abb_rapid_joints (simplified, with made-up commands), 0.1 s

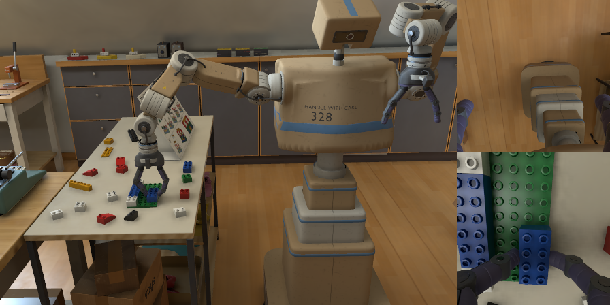R joints -26 116 -2 78 -60 28 0, 302 -646 30, 0 -1 -100, -5 100 -1, 25, tips 0 -21 145, 0 21 146. L joints 155 -1 -128 77 -73 67 -114, 388 129 292, 0 0 -100, 0 -100 0, 126, tips 0 75 146, 0 -74 147. Torso joints 373. Base. Camera 1535 -359 666, -93 -2 -38, -1 100 -3
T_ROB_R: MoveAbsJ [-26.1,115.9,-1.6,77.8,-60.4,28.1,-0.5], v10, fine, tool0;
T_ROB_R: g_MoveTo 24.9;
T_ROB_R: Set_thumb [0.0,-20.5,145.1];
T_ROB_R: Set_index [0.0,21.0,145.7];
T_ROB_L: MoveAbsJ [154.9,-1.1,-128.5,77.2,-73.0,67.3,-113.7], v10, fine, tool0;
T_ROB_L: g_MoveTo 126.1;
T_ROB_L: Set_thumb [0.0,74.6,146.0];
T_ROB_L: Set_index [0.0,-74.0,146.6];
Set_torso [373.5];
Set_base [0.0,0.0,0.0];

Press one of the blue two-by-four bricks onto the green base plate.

T_ROB_R: MoveAbsJ [-27.9,115.2,-1.0,77.9,-59.1,27.3,0.1], v80, fine, tool0;
T_ROB_R: g_MoveTo 9.7;
T_ROB_R: Set_thumb [0.0,1.5,135.2];
T_ROB_R: Set_index [0.0,-11.0,130.0];
T_ROB_L: MoveAbsJ [154.9,-1.4,-128.7,76.8,-72.9,67.6,-113.8], v20, fine, tool0;
